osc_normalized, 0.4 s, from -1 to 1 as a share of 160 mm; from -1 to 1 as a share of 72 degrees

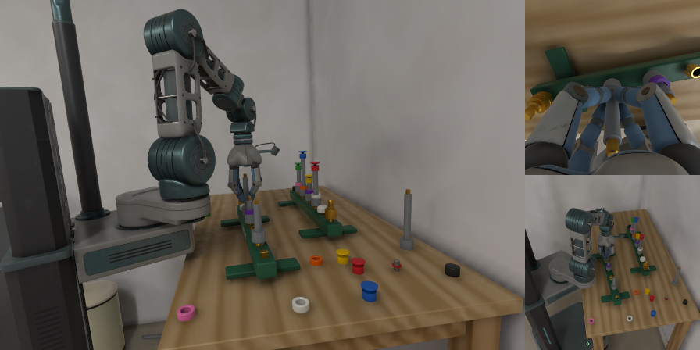R 354 -24 947, 0 0 -100, -98 -20 1, 14, tips 0 -16 158, 16 0 158, 0 17 158, -17 0 159. Base. Camera -65 -806 1150, 52 84 -16, 85 -53 -6

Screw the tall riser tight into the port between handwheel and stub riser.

[0.002, 0.002, 0.000, -0.003, -0.007, -0.626, 1.00, 0.000, 0.143, -0.112, -0.219, 0.000, -0.180, 0.000, -0.222, -0.178, 0.230, 0.000, -0.186, 0.000, 0.000, 0.000]
